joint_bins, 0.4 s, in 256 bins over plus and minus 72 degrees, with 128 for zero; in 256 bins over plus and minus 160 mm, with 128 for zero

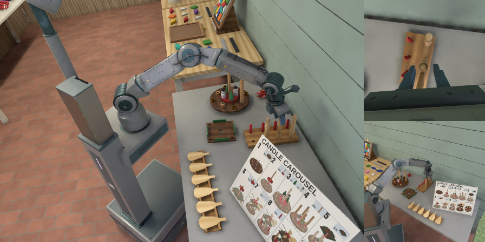R joints 48 56 -33 62 40 60 -50, 395 -621 152, 21 -13 -97, -56 -83 -1, 38. Torso joints 484. Base. Camera -507 -927 1027, 51 53 -67, 62 -78 -14

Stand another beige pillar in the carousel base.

128 135 127 125 133 125 126 89 128 128 128 128
